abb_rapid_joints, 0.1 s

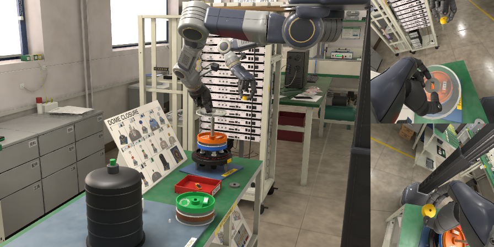R joints 54 86 -105 66 111 -107 -149, 410 -365 287, 0 0 -100, -95 32 0, 24, tips 15 25 124, 24 64 125, 6 64 125, -10 43 56, -22 42 51. L joints 6 92 -126 64 -21 39 132, 465 -93 263, -35 -11 -93, -29 96 0, 19, tips 17 -23 106, 17 -69 107, 6 -44 66, -10 -41 59, -21 -41 53. Torso joints 770. Base. Camera -111 1341 611, 42 -87 -25, -90 -44 0
T_ROB_R: MoveAbsJ [54.2,86.0,-104.8,65.9,111.0,-106.9,-149.1], vmax, fine, tool0;
T_ROB_R: g_MoveTo 23.6;
T_ROB_R: Set_thumb [15.3,25.3,124.0];
T_ROB_R: Set_index [24.1,63.9,125.3];
T_ROB_R: Set_middle [6.2,63.8,125.3];
T_ROB_R: Set_ring [-10.5,43.1,56.1];
T_ROB_R: Set_little [-21.9,41.9,50.9];
T_ROB_L: MoveAbsJ [6.0,91.6,-125.7,64.5,-20.5,38.8,132.0], vmax, fine, tool0;
T_ROB_L: g_MoveTo 18.9;
T_ROB_L: Set_thumb [16.6,-22.8,106.5];
T_ROB_L: Set_index [17.0,-68.8,107.3];
T_ROB_L: Set_middle [6.4,-44.5,66.2];
T_ROB_L: Set_ring [-9.6,-41.3,59.0];
T_ROB_L: Set_little [-21.2,-40.7,53.1];
Set_torso [770.5];
Set_base [0.0,0.0,0.0];

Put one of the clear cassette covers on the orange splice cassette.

T_ROB_R: MoveAbsJ [54.3,86.1,-104.8,66.1,111.1,-106.9,-148.9], vmax, fine, tool0;
T_ROB_R: g_MoveTo 8.8;
T_ROB_R: Set_thumb [17.2,41.6,119.9];
T_ROB_R: Set_index [21.9,54.0,122.3];
T_ROB_R: Set_middle [5.8,57.0,122.7];
T_ROB_R: Set_ring [-10.7,43.4,56.0];
T_ROB_R: Set_little [-21.4,41.9,50.8];
T_ROB_L: MoveAbsJ [-0.1,89.5,-124.5,56.4,-20.2,42.4,131.6], vmax, fine, tool0;
T_ROB_L: g_MoveTo 3.8;
T_ROB_L: Set_thumb [16.6,-25.7,105.4];
T_ROB_L: Set_index [18.0,-63.9,106.3];
T_ROB_L: Set_middle [6.4,-44.5,64.1];
T_ROB_L: Set_ring [-10.6,-42.3,57.0];
T_ROB_L: Set_little [-21.2,-41.7,52.1];
Set_base [0.1,-0.1,0.0];
